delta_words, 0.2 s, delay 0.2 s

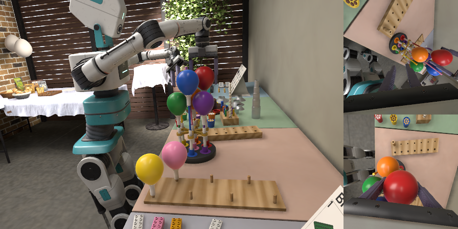R 139 191 1128, 0 100 -1, 97 0 -24, 99. L 7 223 1382, -1 64 -77, 64 -58 -50, 35. Base. Camera 550, -2 29 96, 100 8 0

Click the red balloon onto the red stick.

R open 29 L right 0
